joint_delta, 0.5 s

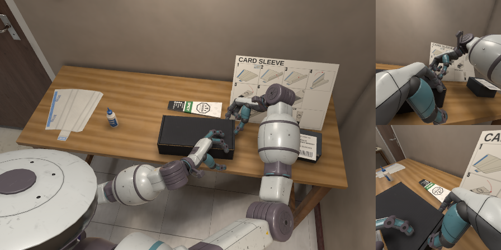R joints 82 30 -30 70 81 -94 -6, 810 -197 84, -51 27 -82, 72 66 -22, 47, tips 23 10 153, 22 100 155, 9 54 93. L joints 54 10 -56 119 -18 -70 92, 650 -212 83, 42 -63 -65, -91 -30 -28, 78, tips 19 -10 153, 34 -74 150, 8 -144 150. Torso joints 402. Base. Camera 73 -336 1082, 53 25 -81, 39 -92 -3

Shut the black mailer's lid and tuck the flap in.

R496501503503500505498496t497504501i499502500m500500500 L483506505496505533515508t500501500i500500500m491484494 B500500500
